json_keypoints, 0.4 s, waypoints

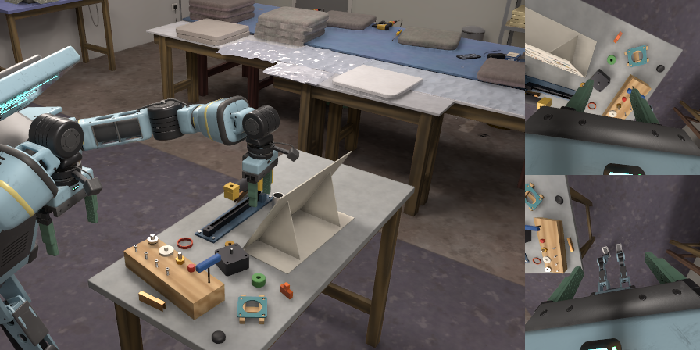R 421 -96 417, 0 0 -100, 0 -100 0, 110. L 634 363 300, 0 0 -100, -10 -100 0, 66. Base. Camera 1088 -787 1042, -32 82 -48, 93 37 2
{"right": {"points": [421.8, -95.1, 536.9, 421.6, -30.5, 416.7, 421.3, -160.5, 417.1]}, "left": {"points": [633.4, 362.1, 420.1, 629.5, 319.9, 300.0, 638.0, 405.1, 300.3]}, "base": [0.0, 0.0, 0.000]}

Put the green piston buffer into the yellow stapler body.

{"right": {"points": [422.0, -94.9, 536.7, 421.8, -30.3, 416.5, 421.5, -160.3, 416.9]}, "left": {"points": [634.6, 362.3, 256.4, 630.8, 326.2, 136.3, 638.7, 398.9, 136.5]}, "base": [0.1, -0.1, 0.000]}
